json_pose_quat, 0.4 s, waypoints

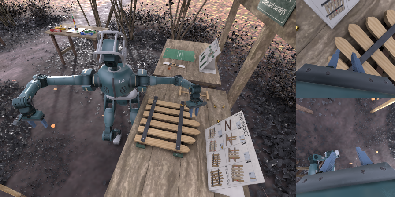R 426 -448 142, 0 0 -100, -1 -100 0, 64. L 306 599 108, 29 9 -95, 30 -95 0, 36. Base. Camera 1003 230 922, -73 3 -68, 2 100 2
{"right": {"position": [0.426, -0.448, 0.142], "rotation": [0.001, 1.000, -0.005, -0.002], "gripper": 0.064}, "left": {"position": [0.306, 0.599, 0.108], "rotation": [0.024, -0.976, -0.152, -0.152], "gripper": 0.036}, "base": [0.000, 0.000, 0.000]}

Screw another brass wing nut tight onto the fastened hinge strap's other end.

{"right": {"position": [0.426, -0.448, 0.141]}, "left": {"position": [0.266, 0.678, 0.108], "rotation": [0.090, -0.853, -0.488, -0.161]}}
